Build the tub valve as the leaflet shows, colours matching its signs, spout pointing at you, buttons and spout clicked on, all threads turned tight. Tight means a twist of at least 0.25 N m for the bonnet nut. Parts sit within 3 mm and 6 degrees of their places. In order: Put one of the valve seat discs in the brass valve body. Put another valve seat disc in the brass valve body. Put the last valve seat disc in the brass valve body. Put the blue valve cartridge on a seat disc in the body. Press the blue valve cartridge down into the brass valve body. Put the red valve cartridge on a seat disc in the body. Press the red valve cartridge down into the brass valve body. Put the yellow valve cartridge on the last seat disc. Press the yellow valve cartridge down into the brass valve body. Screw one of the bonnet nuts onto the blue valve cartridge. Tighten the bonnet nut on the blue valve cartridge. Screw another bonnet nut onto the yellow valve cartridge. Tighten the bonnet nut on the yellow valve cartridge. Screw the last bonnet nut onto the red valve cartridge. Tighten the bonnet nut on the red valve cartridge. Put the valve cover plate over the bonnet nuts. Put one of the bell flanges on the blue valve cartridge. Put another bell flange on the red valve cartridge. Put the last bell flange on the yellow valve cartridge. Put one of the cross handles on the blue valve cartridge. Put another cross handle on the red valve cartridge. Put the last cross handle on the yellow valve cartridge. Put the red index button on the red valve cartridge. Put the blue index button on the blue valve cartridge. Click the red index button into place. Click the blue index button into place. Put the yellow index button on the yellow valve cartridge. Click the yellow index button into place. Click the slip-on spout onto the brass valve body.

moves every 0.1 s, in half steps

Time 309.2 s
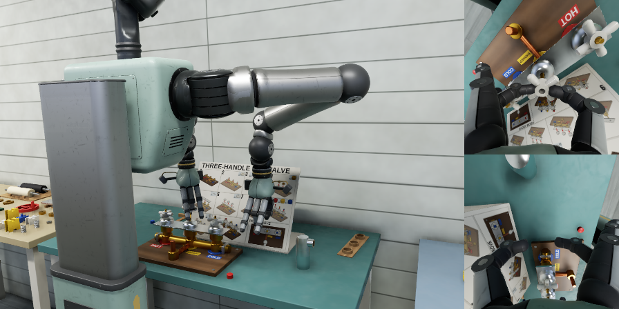C510 R520606534501600500454501411039t500471629i523600631m500527631r477603629e572502497 L459604566501600497470503595016t500518628i523413641m500484629r477422645e413503618

L497510500
L497514500
L496516498
L497516497
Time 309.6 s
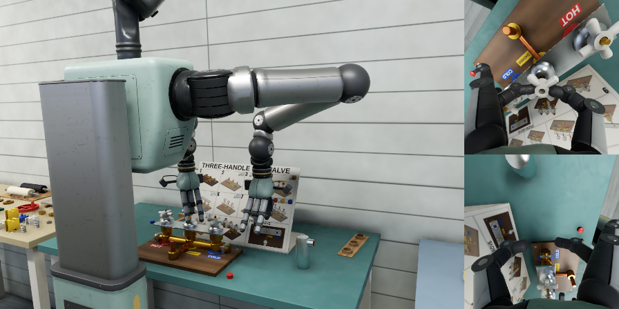C510 R520606534501600500454501411039t500471629i523600631m500527631r477603629e572502497 L459607566501600497470503595016t500518628i523413641m500484629r477422645e413506618

L497518500
L497516500
L497512500
L497508500
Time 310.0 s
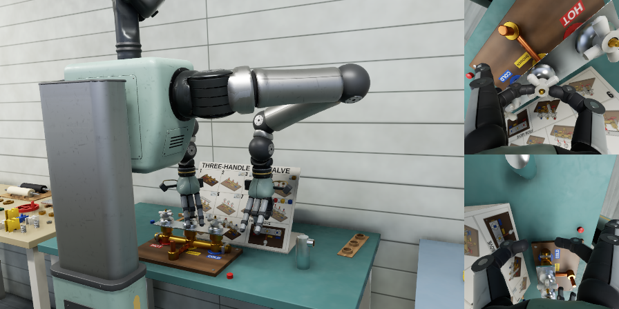C510 R520606534501600500454501411039t500471629i523600631m500527631r477603629e572502497 L459610566501600497470503595016t500518628i523413641m500484629r477422645e413509617

L497504500
hold
hold
R482508489498500501500t500502500i500502498m500498499 Lt500493497m500513492
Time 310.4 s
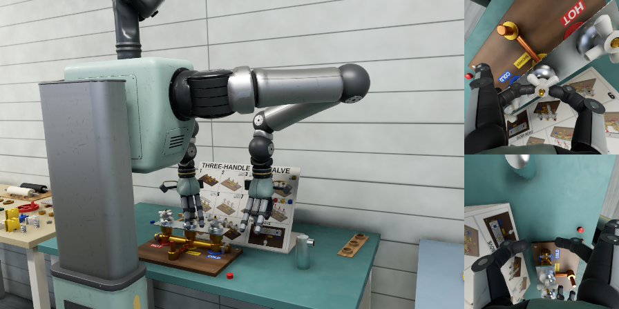C510 R520606534501600500454501411039t500471629i523600631m500527631r477603629e572502497 L459611566501600497470503595016t500518628i523413641m500484629r477422645e413509617

R469520477t500501500m500499499 Lt500498499i500499500m500505498
R453532464496500501500t500504499i500501499m500493498r500499501 Lt500501500m500500501
R444540456496500501500t500501500i500503497m500499500r500500499 Lm500499500
R435548450494500502500t500501500 Lt500501500
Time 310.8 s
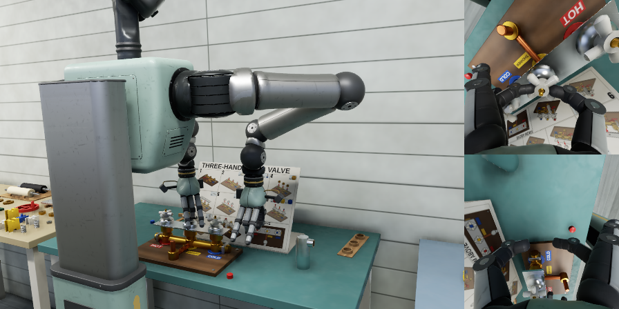C510 R511613527500600498454498411033t500473628i523599632m500523630r477602630e571508504 L459611566501600497470503595019t500520629i523413641m500483630r477422645e413509617

R429552445495500504500t500506498i500502498m500492497r500499501e481572543 L497496500t500501500m500500499
R434546449495500504500t500500501i500503497m500499501r500502498e479572534 L499478498t500503500m500498500
R442540455495500504500t500501500m500499500 L497458500t500502500r500498499
R453532464t500500501i500503498m500503502r500504497 L488442513500502500500t500504500i500498499m500496500r500494497
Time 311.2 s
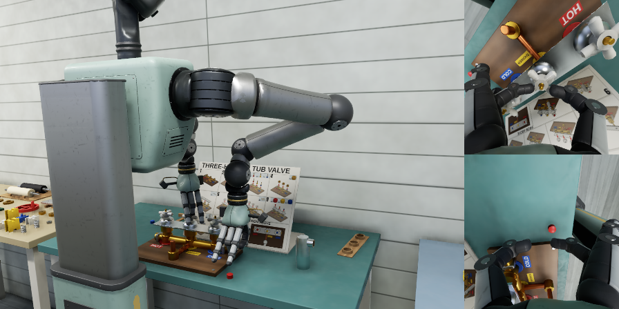C510 R498623516497600494454493411029t500475629i523598633m500521630r477600632e566522512 L459606566501600497470503595023t500521628i523412641m500481630r477422645e413506618

R466524474497500500500 L475438532500504500500i500491494r500487493e454446514
R480512486497500500500i500504496 L458452558500504500500i500490493r500486492
Rr500501499 L445470580i500490492r500487492
Ri500502498 L438486591497504500500t500501501i500493494r500489492
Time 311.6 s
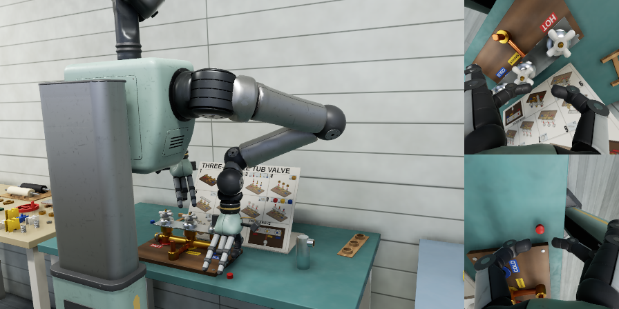C510 R493627513497600492454492411030t500475629i523601630m500523631r477603629e564528516 L451596578501600497472503596028t500524628i523403634m500478630r477407637e397497621

L438496591i500495495r500491493
L438502591500504500500i500497497e396494503
L440506589500504500500e408494495
L441512588500504500500
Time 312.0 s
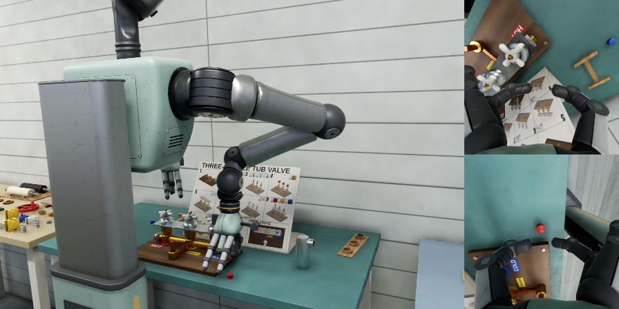C510 R493627513497600492454492411030t500475629i523603629m500523631r477603629e564528516 L437596598501600495475505597029t500525629i523398630m500478630r477399630e373495622

L441514591500504500500r500499499
L441516588500504500500
L440524589500504500500
L443532584500504500500e461512489
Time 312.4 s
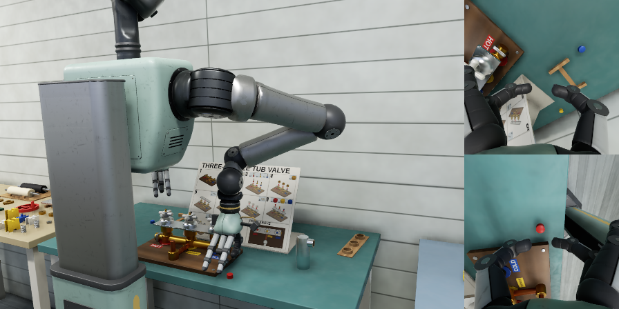C510 R493627513497600492455492411030t500475629i523603629m500523631r477603629e564528516 L424600617501600494478506597029t500525629i523398630m500478630r477398629e357498619

L443540584e472510492
L451550577500504500500e482518497
L456562568500504500500
L465570549500504500500
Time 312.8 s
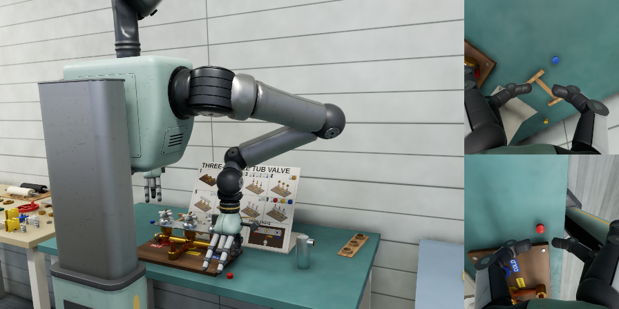C510 R493627513497600492455492411030t500475629i523603629m500523631r477603629e564527516 L413612634501600492481508598029t500525629i523398630m500478630r477398629e352502618

L476568534
L488560516
L495544507503502500500
L497524500
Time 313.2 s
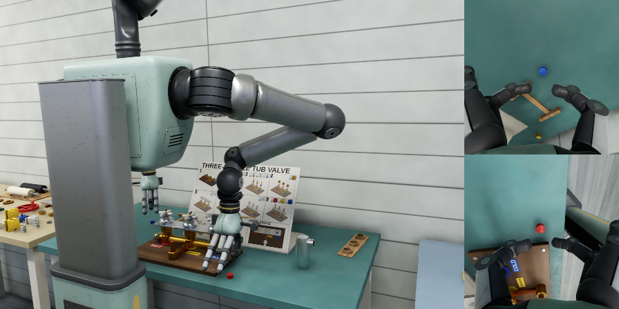C510 R493627513497600492455492411030t500475629i523603629m500523631r477603629e564527516 L409625639501600492483508598029t500525629i523398630m500478630r477398629e355508619

L500506497
L500498497500500500500
hold
hold
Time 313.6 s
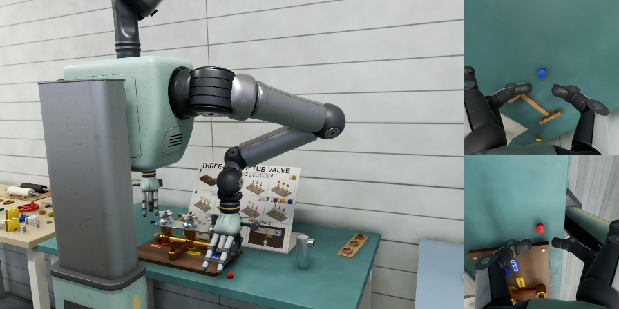C510 R493627513497600492455492411030t500475629i523603629m500523631r477603629e564527516 L409626639501600493483508598029t500525629i523398630m500478630r477398629e355509619

L500498497
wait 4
L500498497
R500500497 L503498497
hold
L500498497
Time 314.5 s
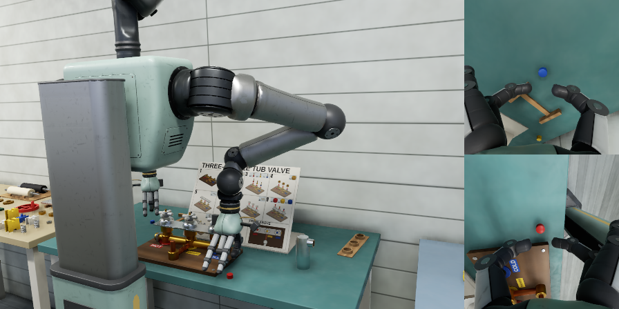C510 R493627513497600492455492411030t500475629i523603629m500523631r477603629e564527516 L410626639501600493483507598029t500525629i523398630m500478630r477398629e355509619

hold
hold
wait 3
R499518498e503522485
R497536497e501542470
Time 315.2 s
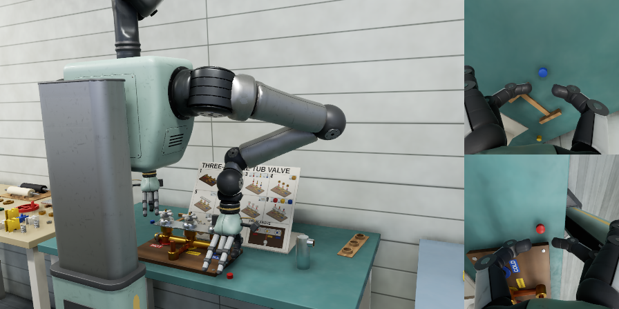C510 R493628513497600492454492411030t500475629i523603629m500523631r477603629e564529514 L410626639501600493483507598029t500525629i523398630m500478630r477398629e355509619

R498544494 Le507494502
R496544495t500502500m500498500
R499536498t500505500m500495500
R499524498t500508500m500491500
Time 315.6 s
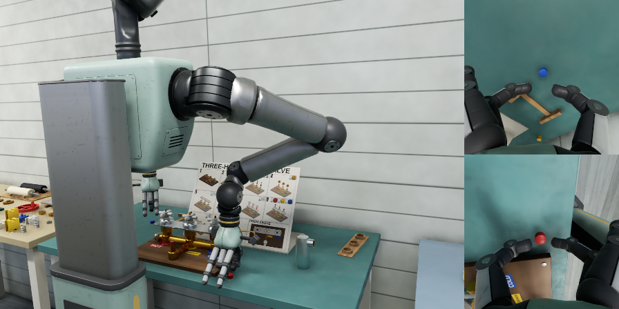C510 R492637512497600492455492411027t500477629i523603629m500521631r477603629e563536510 L410626639501600493483507598029t500525629i523398630m500478630r477398629e355508619

R500512497t500509500m500495500
Rt500503500m500495500
Rt500499500m500498500
Rt500501497i500498502m500491495r500498502
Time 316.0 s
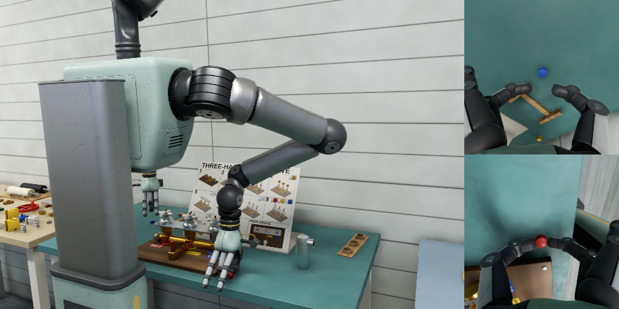C510 R492639512497600492455492411016t500482629i523603629m500516631r477603629e563537510 L410626639501600493483507598029t500525629i523398630m500478630r477398629e355508619

Rt500507495i500494505m500483490r500494505
Rt500512492m500479486
Ri500494505m500481488r500494505
Rt500515492i500494505m500479488r500494505
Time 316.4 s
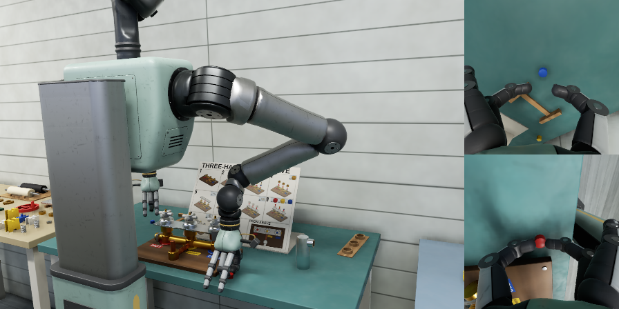C510 R492639512497600492455492411013t500482628i523596634m500512629r477596634e563537510 L410626639501600493483507598029t500525629i523398630m500478630r477398629e355508619

Ri500493505r500494505
Ri500493505r500493505
Rt500514492i500493504m500480489
Rt500513492i500493504m500481489
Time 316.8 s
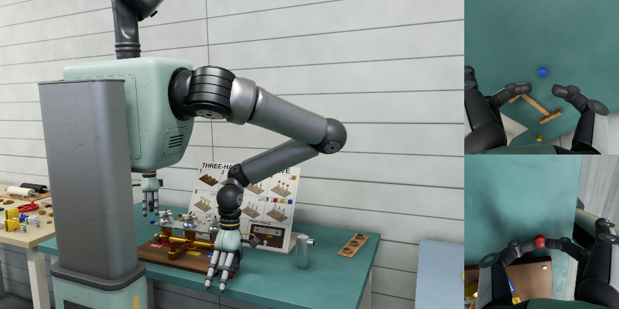C510 R492639512497600492455492411013t500482629i523588640m500512629r477589640e563537510 L410626639501600493483507598029t500525629i523398630m500478630r477398629e355508619

R499496498t500512493i500494504m500482491r500498501
R499490498i500493503m500483491r500498501
R499480498t500511494i500495502m500484491r500497501
R499470498t500509495i500498501m500487493r500497502
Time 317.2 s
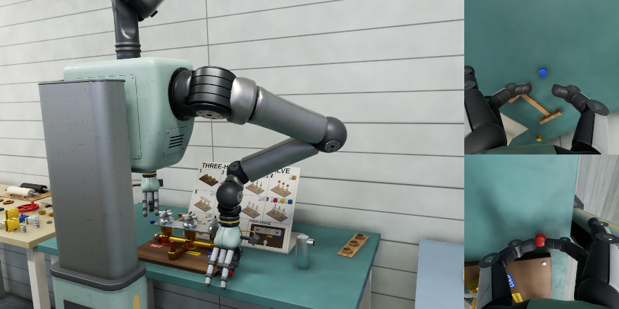C510 R492636512497600492455492411012t500483629i523580644m500512630r477586641e563536510 L410626639501600493483507598029t500525629i523398630m500478630r477398629e355508619

R500466497t500506496i500499500m500491495r500497502
R499468498t500504498i500502499m500495498r500498501
R499482498t500502498i500505497m500497499r500503498
R499494498i500508496r500505496
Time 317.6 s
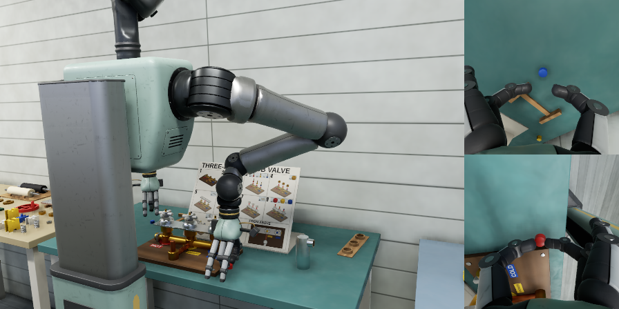C510 R492631512497600492454492411012t500482629i523583642m500512630r477585642e564533512 L410626639501600493483507598029t500525629i523398630m500478630r477398629e355508619

Rt500503498i500508496r500505496
Rt500505498m500495498r500504497
R497498500500502500500m500494497r500502499
R482490507500510500500t500506498m500493497r500500501
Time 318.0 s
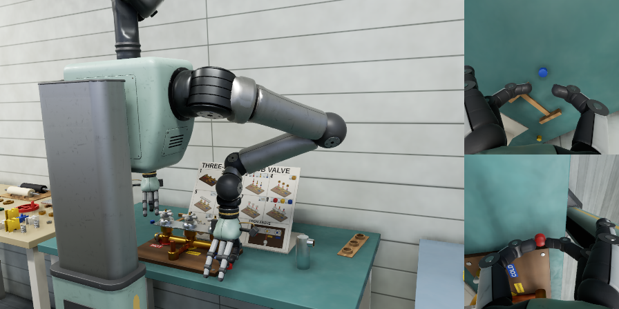C510 R492630513497600492453492412012t500483629i523590639m500513631r477590638e563533512 L410626639501600493483507598029t500525629i523398630m500478630r477398629e355508619

R466480516500520500500t500506497i500499500m500491496r500498502
R451472526500530497500t500507497i500498501m500490495r500496502
R442468534499534496500i500497502m500489494r500498501e443490611
R439466537497536497500i500494503r500497502e430464621
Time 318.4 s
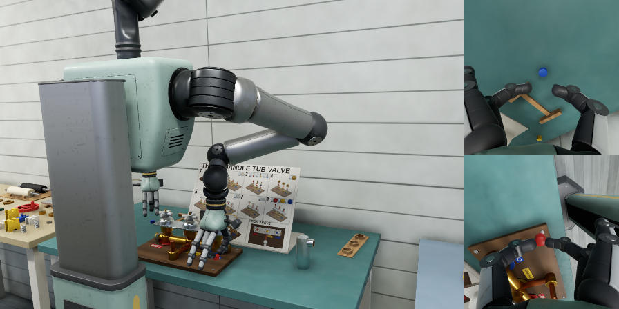C510 R481624519497600493435493424012t500483629i523588640m500513632r477587641e554533529 L410626639501600493483507598029t500525629i523398630m500478630r477398629e355508619

R439466537499538498500i500494503m500490494r500494503e425444615
R441466538499538498500t500506497i500495503m500491495r500495503e427454590
R442464540499538498500t500505497i500495503r500496502e431454573
R446466542500538497500i500495502r500496502e433450563
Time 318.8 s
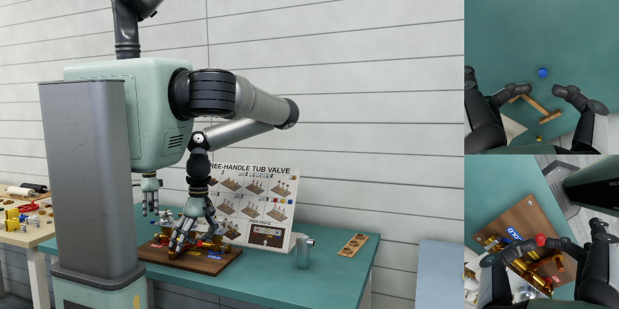C510 R468617528497600494416494446012t500483629i523581644m500513632r477582644e538523550 L410626639501600493483508598029t500525629i523398630m500478630r477398629e355508619

R446466544500538497500i500497501m500492496r500497501e440452552
R447466546499538498500i500498500e445442543
R451466548499536498500i500499500r500498501e449442533
R454468551500536497500t500504498
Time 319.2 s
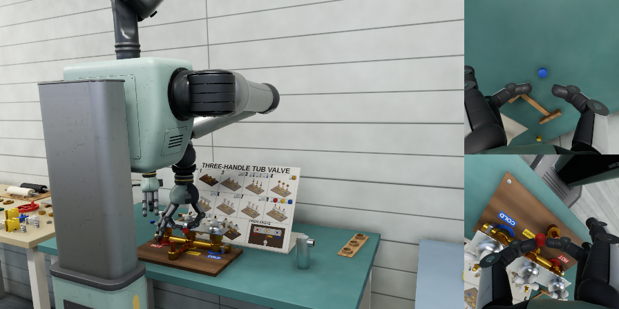C510 R457610539497600494404496471012t500483629i523578645m500513632r477579645e524511561 L410626639501600493483508598029t500525629i523398630m500478630r477398629e355508619

R457468554500538497500
R459468557500538497500i500501500e460452518 Le504500502
R462468560503538497500r500500499e458446515
R464470563503536497500i500501500m500493496r500501499e467462510
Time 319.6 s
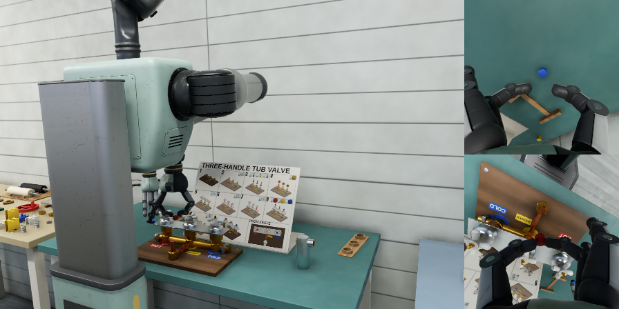C510 R448603552499600496400499499012t500483629i523579645m500513632r477578645e515502565 L410626639501600493483507598029t500525629i523398630m500478630r477398629e356508619

R468470564502536496500
R470472566502538496500
R471476565503538497500e468474506
R470480566503536497500e458466507
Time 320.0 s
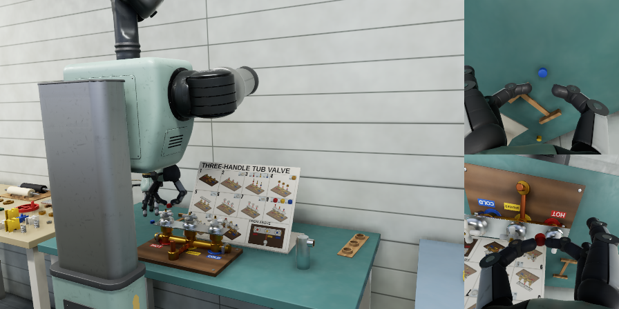C510 R441598567501600498404501527012t500483629i523579645m500513632r477579644e508497566 L410626639501600493483507598029t500525629i523398630m500478630r477398629e356508619

R470488563502534496500i500501499r500501500e457478508
R477502549503530497500e467500508
R487514530502522499500e476514505
R495512515502512499500
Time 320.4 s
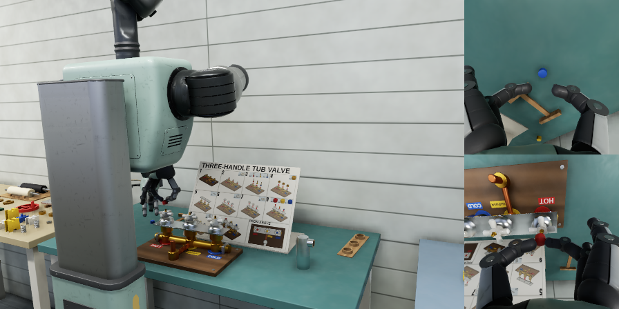C510 R436599577502600498411503546012t500483629i523580644m500513632r477580644e500495568 L409626639501600493483508598029t500525629i523398630m500478630r477398629e356508619

hold
hold
hold
hold
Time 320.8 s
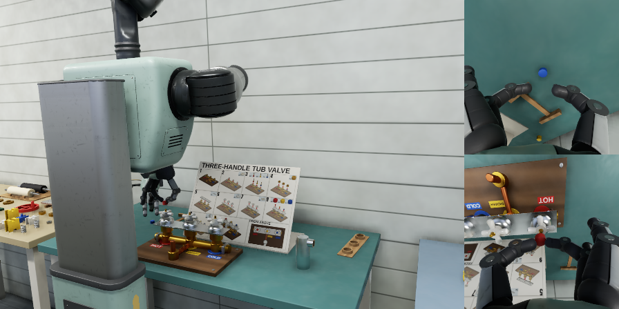C510 R436599577502600499411503546012t500483629i523580644m500513632r477580644e500496568 L410626639501600493483507598029t500525629i523398630m500478630r477398629e356508619

R502508499501500502500
R502516499503500500500
R503516497
R500512497
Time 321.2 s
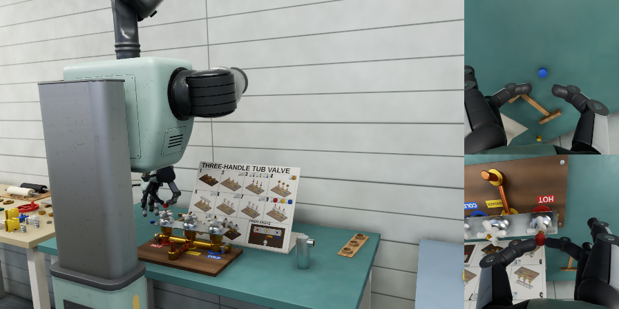C510 R437602577502600500411502546012t500483629i523580644m500513632r477580644e500497568 L410626639501600493483508598029t500525629i523398630m500478630r477398629e356508619

R500508497
R500504497
R502504496
R502506496
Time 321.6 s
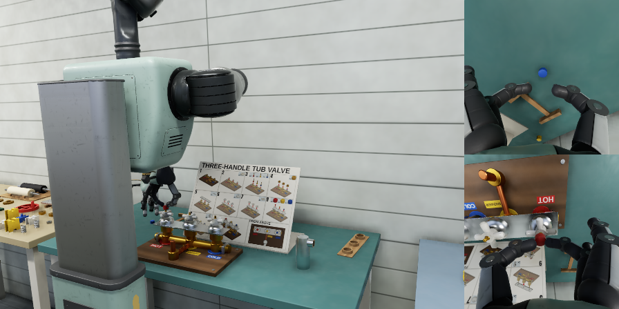C510 R437604577502600500411502546012t500483629i523580644m500513631r477580644e499498568 L410626639501600493483507598029t500525629i523398630m500478630r477398629e356508619

R500506497
R500506497
hold
Ri500499501m500492495r500499500
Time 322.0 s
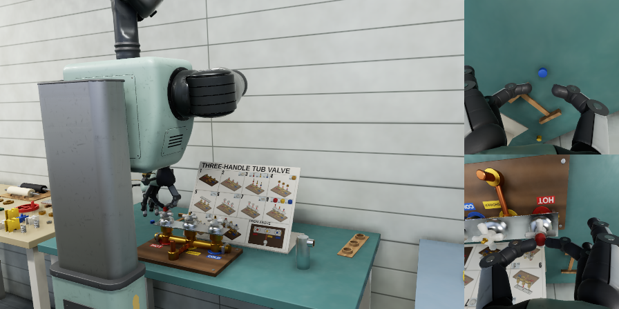C510 R437605577502600500411502546012t500483629i523580644m500513631r477580644e499499568 L410626639501600493483508598029t500525629i523398630m500478630r477398629e356508619

hold
hold
hold
Ri500499501r500499500
R503498497m500491495
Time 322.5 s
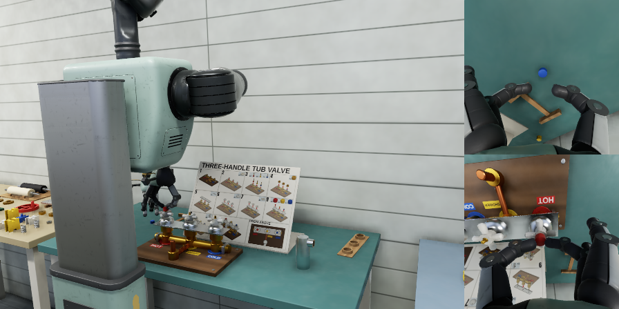C510 R437605577502600500411502546012t500483630i523579645m500512631r477578645e499499568 L410626639501600493483508598029t500525629i523398630m500478630r477398629e356508619

hold
hold
Rt500503499m500496498 L500516494
Rt500500499m500499500 L500536494
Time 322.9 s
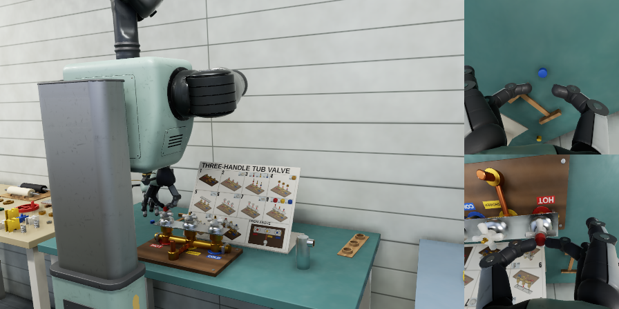C510 R437605577502600500411502546012t500483630i523578645m500512631r477577645e499499568 L410627639501600493483507598029t500525629i523398630m500478630r477398629e356509619

Rt500499500m500501500 L500546494
L500546494t500498500m500501501
Rt500498500m500502500 L499536496t500494500m500505501
R500496494501500502500t500499500i500509495r500509496 L499524496t500491500m500508500
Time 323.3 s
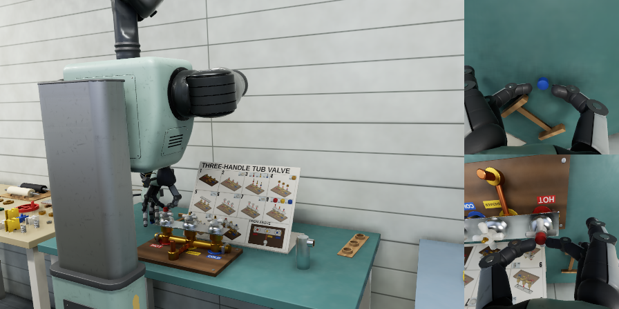C510 R437605577502600500411502546014t500482629i523578645m500513631r477577645e499499568 L410637639501600492483508598027t500523629i523398630m500479631r477398629e359515620

R503488495507500508500t500501500i500514492r500513493 L500510497t500491500m500505500
R506482495510500515500i500514492m500501499r500517490 Lt500497500m500505500
R506486495i500513491r500513492 Lt500503500m500501500
R505494496i500510492r500509494 Lt500499497i500502502m500510495r500502502
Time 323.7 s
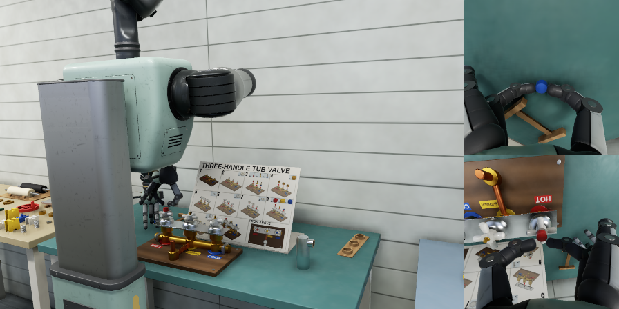C510 R438602577495600504411494546015t500483629i523594637m500515631r477594636e506498567 L410639638501600493483508598016t500518630i523398630m500484631r477398629e359516620

R500498497501500502500i500508494r500508494 Lt500492494i500505504m500517489r500506505
Rt500502499i500506495m500498500r500506495 Lt500487491i500506505m500521486
Rt500505499m500495500 Li500506505m500518488r500506505
R500498497i500502498 Lt500485492i500506505m500520488r500506505
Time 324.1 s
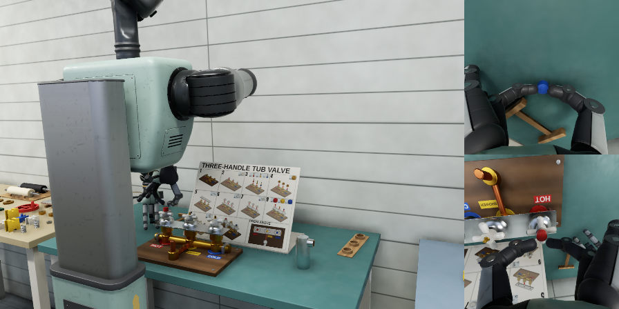C510 R437602577495600505411493546012t500484629i523602630m500513631r477602630e507499567 L409639639501600493483508598013t500518628i523403634m500487629r477403634e359516620

Rt500504500m500495500 Li500507505m500521488r500507505
Rt500504500m500495500 Lt500486492i500507504r500507505
Rm500495500 Li500507504r500507504
Rt500504500m500495500 Lt500488493i500507504m500520488r500507504
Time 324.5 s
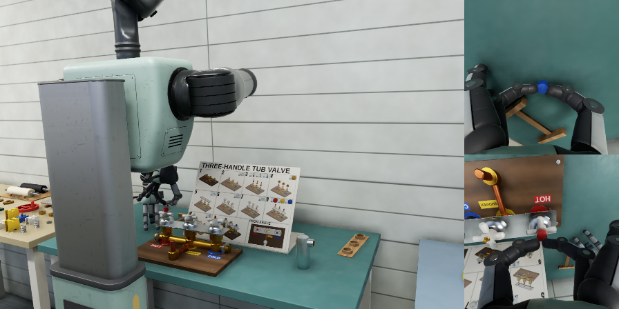C510 R438602577495600505411493546001t500489629i523602629m500507631r477602629e507499567 L410639639501600493483507598013t500517629i523412640m500487630r477411640e359516620

Rt500504500 Lt500489493i500507504m500518489
Rt500504500 Lt500489494i500507504m500517490r500506503
Rt500501499m500497498 Lt500490494i500506503m500516491
Rt500501498i500496504m500495497r500496504 Lr500505502
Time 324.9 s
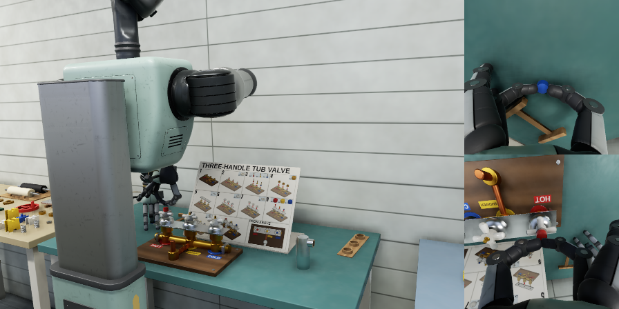C510 R437602577495600505411493546000t500491629i523603629m500506631r477602629e507499567 L410638638501600492483508598013t500517629i523417643m500487630r477417643e359516620

Rt500501498i500494505r500494505 Li500505502m500515491r500505502
Ri500494505r500494505 Li500505502m500515492r500505502
Rt500502499i500496504m500496498
Ri500495504r500496503
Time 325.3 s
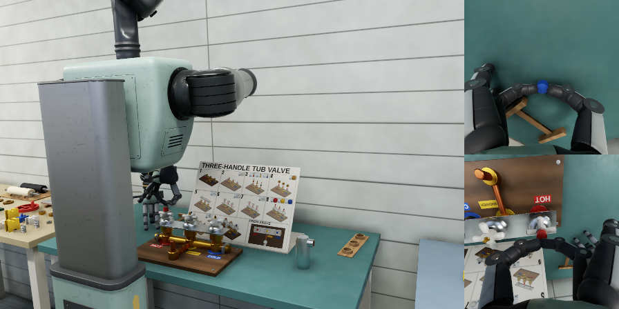C510 R437602577495600505411493546000t500491629i523597634m500505631r477596634e507499567 L410638638501600492483508598013t500517629i523419643m500487630r477419644e359516620

R500506497i500497502r500496503
R502516499i500499500r500496503
R502522499t500501499m500497498r500497502 L500494497
R502524496i500505496 L500488497
